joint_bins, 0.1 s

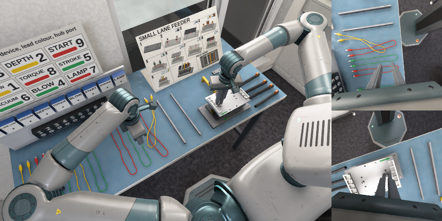R joints 104 40 -99 130 -82 83 -64, 455 -155 971, 0 -1 -100, 45 89 -1, 8. L joints 106 58 -90 130 106 -95 -17, 450 277 1039, 0 0 -100, -100 0 0, 32. Torso joints 673. Base. Camera 96 315 1775, 47 -23 -85, -50 -87 -4

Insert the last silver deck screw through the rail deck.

129 128 126 128 128 127 167 0 128 128 128 128 128 128 128 63 128 128 128 128
